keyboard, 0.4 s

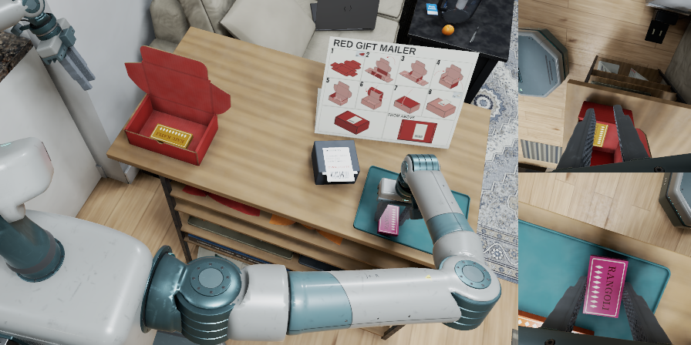R 394 1123 543, 0 100 0, -98 0 19, 54. L -463 962 886, 32 94 -11, 1 12 99, 29. Base. Camera 2003, 2 85 52, 100 -3 0

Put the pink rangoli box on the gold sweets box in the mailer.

R> a5 r55 w4 q1 x7
